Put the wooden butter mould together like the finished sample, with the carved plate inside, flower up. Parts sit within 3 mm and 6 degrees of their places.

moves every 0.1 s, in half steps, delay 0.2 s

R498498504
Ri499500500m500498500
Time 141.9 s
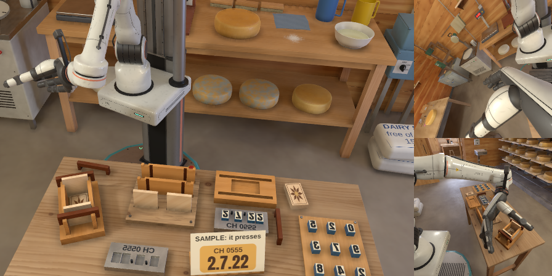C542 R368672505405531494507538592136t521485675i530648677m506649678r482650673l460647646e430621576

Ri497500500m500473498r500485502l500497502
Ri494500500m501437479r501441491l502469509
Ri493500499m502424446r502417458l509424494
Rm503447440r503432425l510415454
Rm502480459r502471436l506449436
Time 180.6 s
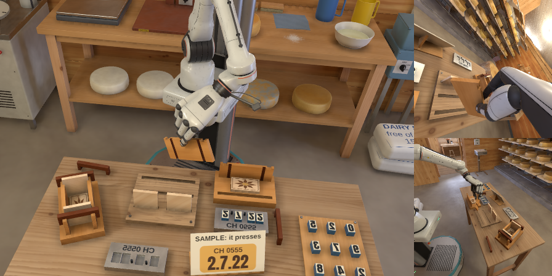C542 R495713487472595515432491427000t521552676i523578678m509564589r485560579l469560572e506617598

R529498498488550468500
R528498495490550467500
R529498498492548468500
R529496498494550469500
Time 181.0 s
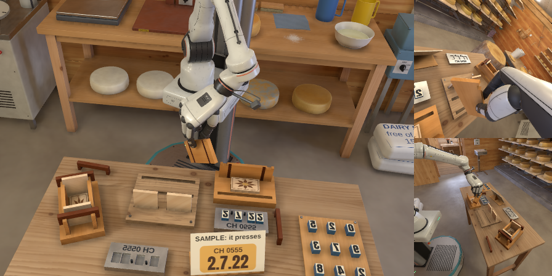C542 R504713486501599510409505458000t521552676i523578678m509564589r485560579l469560572e507619594

R531498498496552470500
R531500498498550469500
R531500498500550470500
R533500499505552469500
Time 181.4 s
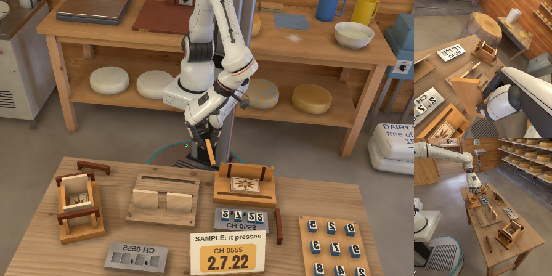C542 R512713485526596501404526495000t521552676i523578678m509564589r485560579l469560572e506620589

R536500498506552470500
R534500497508552471500t506536485r500501500
R535500500510552472500
R537502501513550471500
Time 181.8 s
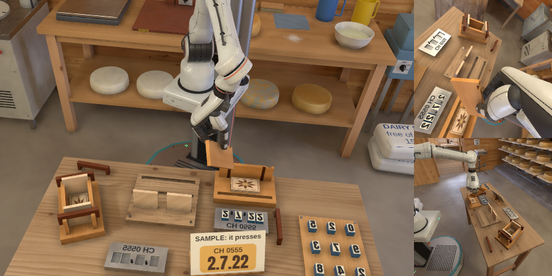C542 R521713483545589490417546533000t521552676i523578678m509564589r485561579l469560572e506623584

R538500499517550470500
R538500499519550471500
R536500498523548473500
R538502497525546472500
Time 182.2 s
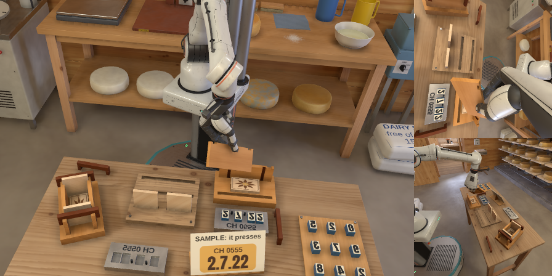C542 R531713482556580480447554566000t521552676i523578678m509564589r486561579l469560572e504626577

R539508495528546471500
R538516497530544472500
R536542498531538474500
R530568500527530479500
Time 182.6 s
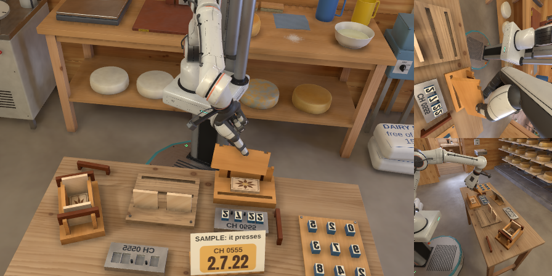C542 R540714480563573475485544589000t521552676i523578678m509564589r486561579l469560572e502631570

R519580502517518486500
R507576503506510492500
R500558504500504496500
R498538506
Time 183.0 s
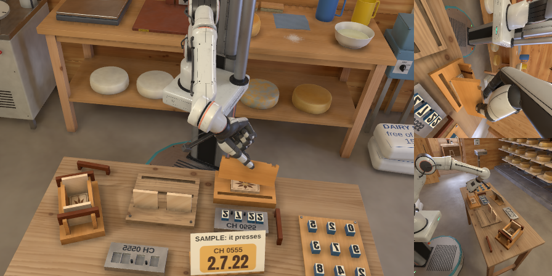C542 R545730479567570475504531595000t521552676i523578678m509564589r486561579l469560572e501637562

R496522505
R497508503500500500500
hold
R498498504
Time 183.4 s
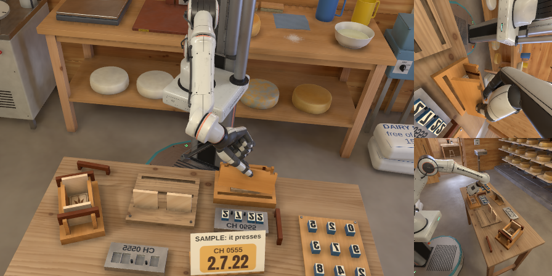C542 R545736479567569474505531595000t521552676i523578678m509564589r486561579l469560572e501639560

hold
hold
R499498502
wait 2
R501502503502500501500
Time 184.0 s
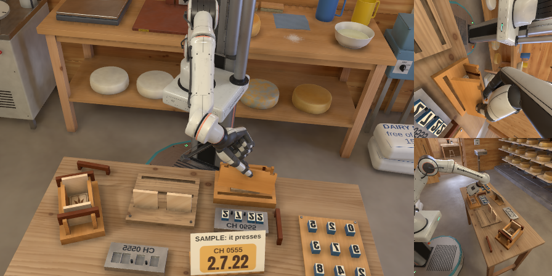C542 R545736479567569474505531595000t521552676i523578678m509564589r486561579l469560572e501639560

R501506503504500502500
R501510503504500502500
R499508502t507536484i507465483
R500508500
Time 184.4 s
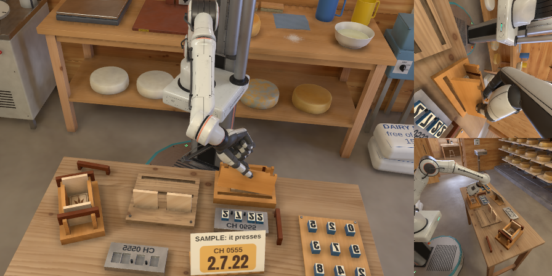C542 R545737479567570476504529596000t521552676i523578678m509564589r486561579l469560572e502640559

R500508500500500500500
R499508502
R497506501
R497504501
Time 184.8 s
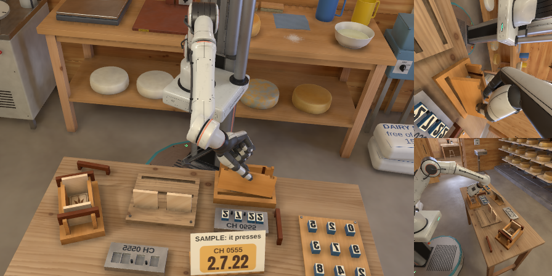C542 R545740479567571476504528596000t521553676i523579678m509564589r486561579l469560572e502641558

R498504504
R499502506
R501500507
R501498503506500501500
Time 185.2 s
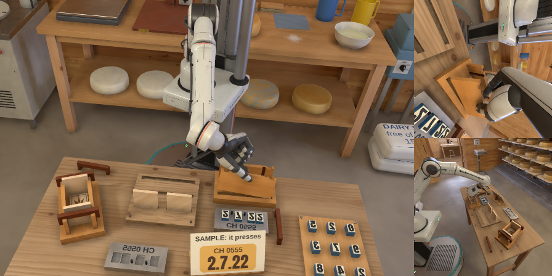C542 R545741479567571476504528596000t521553676i523579678m509564589r486561579l469560572e502642557

R501498498513500501500
R501500492515502500500
R502498490514502497500
R502498490514500497500
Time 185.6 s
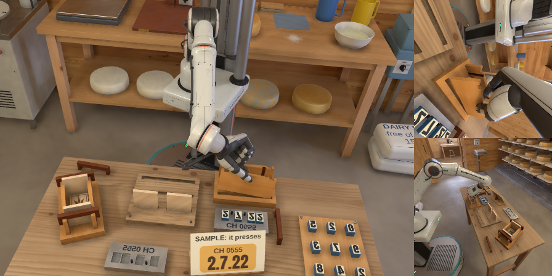C542 R546742479566573481505521598000t521553676i523579678m509564589r486561579l469560572e502646554

R500500489516500498500
R503502488516502498500
R502502490514502497500
R502502490513502499500
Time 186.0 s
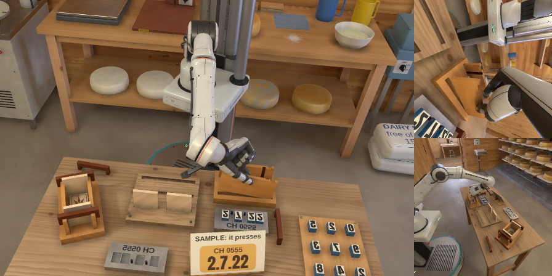C542 R546742476567574490506509599000t521553676i523579678m509564589r486561579l469560572e502655547

R500504491512502497500
R499506493509500493500
R495508496506500492500
R496508500502500490500
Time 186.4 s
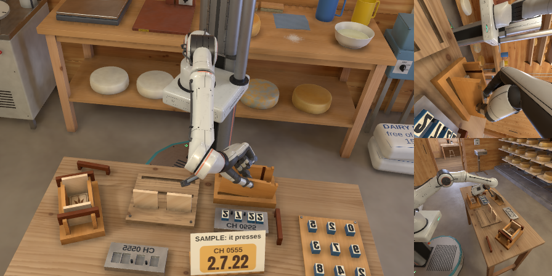C542 R546743474569573496506499600000t521553676i523579678m509564589r486561579l469560572e501665542

R495508502500500489500
R494506504500500491500
R492508503499500493500
R492508503499500493500
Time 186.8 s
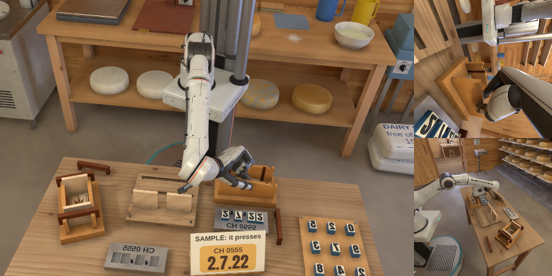C542 R545745474573568498506497600000t521552676i523578678m509564589r486561579l469560572e500668540

R492506503
R497500503499500497500
hold
hold
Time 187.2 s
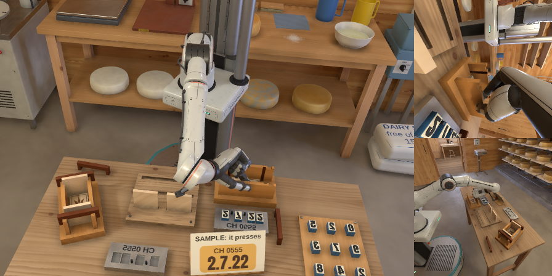C542 R545746474576565497506497600000t521553676i523579678m509564589r486561579l469560572e498669540

Rt504520493i504480492
R499498502t500502499i500498499
R499496502t500499500i500501500
R499494502t500499500i499501500
R501490503t500499500i499501500
R501482503t500498500i499502500
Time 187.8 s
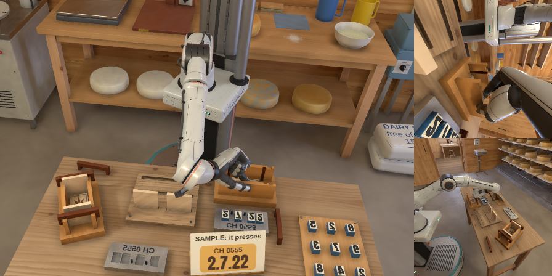C542 R544746474576565497506497600001t521550676i523581679m509564589r486561579l469560572e498669540

R498466504t500493500i499508499m500500503r500499502l500499502
R491454505497498503500t500487500i498514499m500498509r500499506l501497508
R475460507489490510500t500487500i499515500m500499506r500498505l501498505
R460474511479480519500m499499509r500498508l502497505
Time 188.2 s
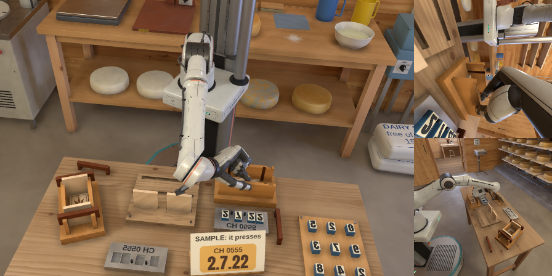C542 R544741474576565497506498600008t521545677i522586678m510564591r486560581l468559573e498665541

R448486514474472526500m499501505r500498506l501498504
R443490517472468529500m500500503r500501505l501498504
R436492516471464531500m500500503r500500503
R432492516473460532500m500500503r500500503l501500502
